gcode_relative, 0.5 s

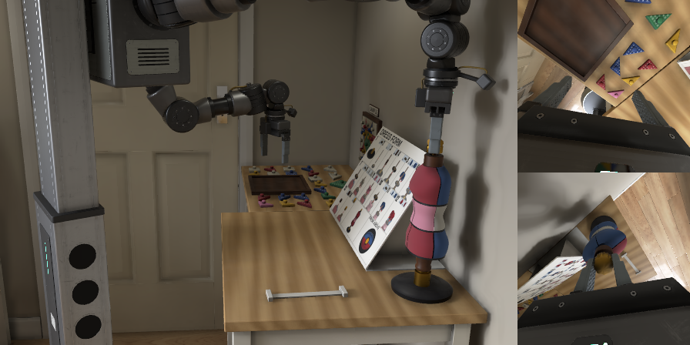R 482 -574 321, 0 0 -100, -79 -61 0, 30. L 571 134 141, 0 0 -100, 0 -100 0, 110. Base. Camera -397 -1294 556, 52 81 -26, 84 -53 1

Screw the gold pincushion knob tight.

T1 G91 G1 X-0.3 Y0.1 Z-0.1 A0.1 B0.1 C-4.8 S45.1
